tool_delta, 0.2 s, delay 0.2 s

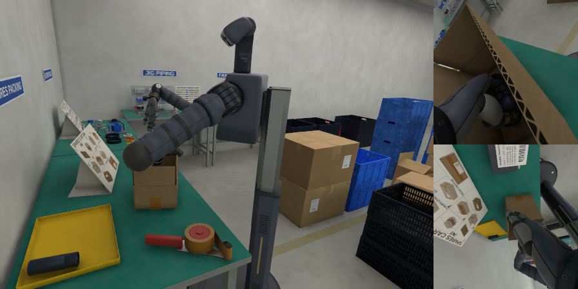R -411 266 1324, -47 10 -88, 39 91 -10, 30, tips 56 104 74, 27 144 97, 4 153 102, -18 145 98, -40 121 88. L -245 547 1053, -2 98 -21, 13 -21 -97, 39, tips 15 -14 124, 19 -68 125, 4 -68 126, -13 -67 122, -28 -63 110. Base. Camera 625, 1 30 95, 100 -5 0

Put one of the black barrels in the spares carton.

R500500500500500500499t500500500i501499501m500499501r500500500l499503496 L500500500500500500501t500502500i500498500m500498500r500498500l500498500 B500500500
